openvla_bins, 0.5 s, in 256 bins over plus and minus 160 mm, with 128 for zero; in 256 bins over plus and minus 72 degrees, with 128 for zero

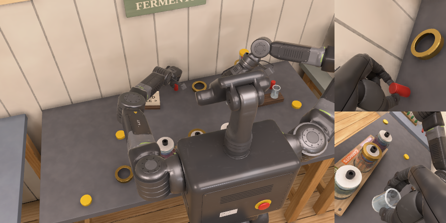R 253 -62 1259, 6 67 74, -95 25 -15, 28, tips 15 25 124, 23 69 125, 6 67 125, -10 43 56, -22 42 51. L 38 -139 1580, -2 44 90, -52 76 -39, 6, tips 15 -31 124, 16 -60 125, 7 -45 63, -10 -43 56, -22 -42 51. Base. Camera 1134, -5 -66 -75

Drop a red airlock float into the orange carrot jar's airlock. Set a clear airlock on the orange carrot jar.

53 174 77 126 101 99 34 128 128 128 128 128 128 128 128 128 128 128 128 128 128 128 128 128 128 128 128 128 0 128 128 128 128 128 128 128 128 128 128 128 128 128 128 128 128 128 128
